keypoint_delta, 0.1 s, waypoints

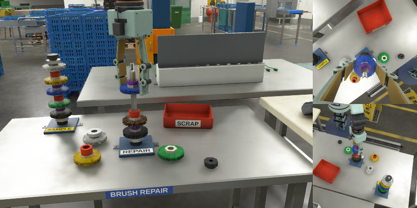R -83 276 924, 0 100 0, 77 1 -64, 83. Camera 505, -1 35 94, 100 2 0

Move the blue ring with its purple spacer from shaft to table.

R499365494508500495493499507
